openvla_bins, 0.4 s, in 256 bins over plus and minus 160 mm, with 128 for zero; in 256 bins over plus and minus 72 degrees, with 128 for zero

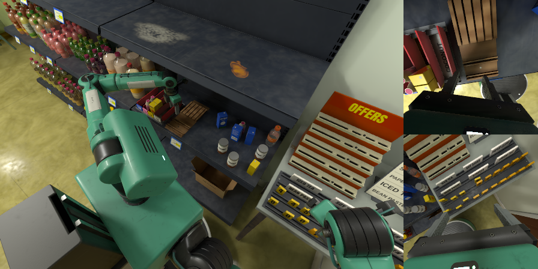R 331 238 507, 34 36 87, 54 68 -49, 110. L -155 -147 1098, -1 60 80, 54 68 -49, 56. Base. Camera 916, 2 -59 -81

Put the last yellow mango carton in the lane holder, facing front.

128 128 128 128 128 128 255 199 174 95 128 145 150 130 128 128 128
